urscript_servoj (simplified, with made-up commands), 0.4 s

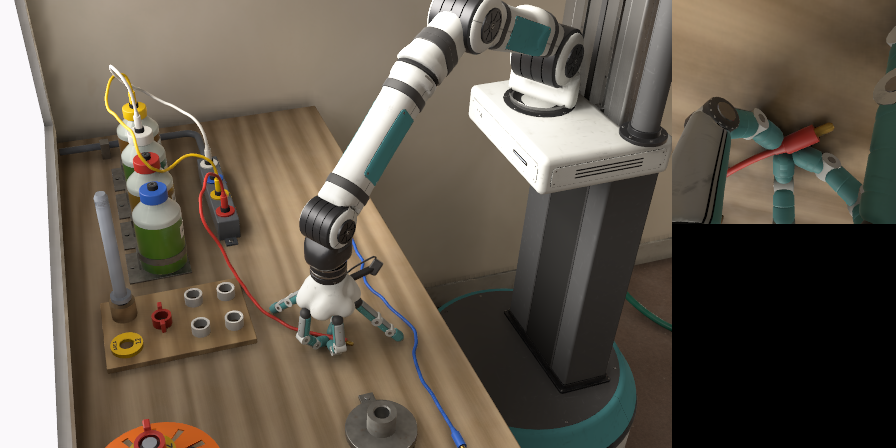R joints -32 55 73 0 51 -23, 617 346 0, 0 0 -100, 58 82 0, 11, tips 0 -15 133, 112 -36 130, 9 13 133, -5 7 133, -113 -37 129. Torso joints 640. Base. Camera 909 1335 998, -24 -77 -59, -95 30 0
servoj([-0.5538, 0.9660, 1.2803, 0.0021, 0.8908, -0.4049])
rq_move(238)
set_thumb([0.000, -0.015, 0.133])
set_index([0.112, -0.036, 0.130])
set_middle([0.009, 0.013, 0.133])
set_ring([-0.005, 0.007, 0.133])
set_little([-0.113, -0.037, 0.129])
set_torso([0.640])
set_base([0.000, 0.000, 0.0000])

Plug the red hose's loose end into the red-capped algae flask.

rq_move(255)
set_thumb([0.000, -0.002, 0.123])
set_index([0.104, -0.034, 0.137])
set_middle([0.001, 0.001, 0.123])
set_ring([0.001, -0.001, 0.123])
set_little([-0.106, -0.035, 0.135])
